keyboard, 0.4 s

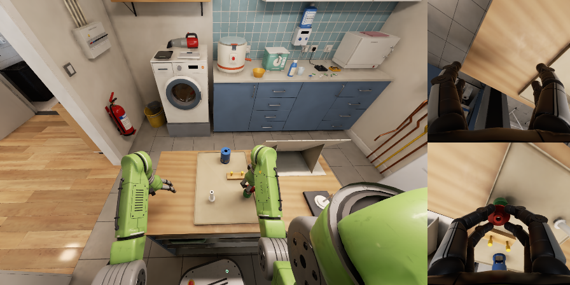R 186 706 350, -1 100 1, -89 0 -46, 14, tips 21 -13 145, 18 17 147, -18 18 147, -18 -18 147. L -257 670 288, 0 100 0, 83 0 55, 126, tips 18 74 147, 18 -74 147, -18 -74 147, -18 74 147. Base. Camera 1649, 0 73 68, 100 0 0

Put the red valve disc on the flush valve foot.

R> d88 r27 w14 q10 x14
